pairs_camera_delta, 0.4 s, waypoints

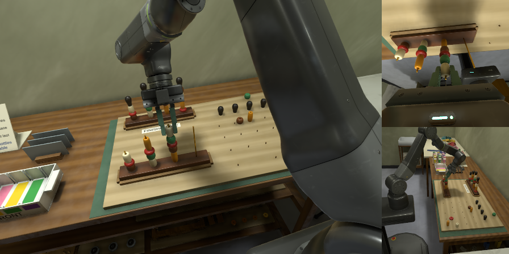R -62 9 590, 17 98 14, 98 -18 9, 22. Base. Camera 533, -9 -78 -61

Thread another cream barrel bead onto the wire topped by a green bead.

position x=+0 y=+2 z=+1 rotation rx=+0.0 ry=+0.1 rz=+0.5 grip=+12 | base forward=+0 left=+0 turn_left=+0.0
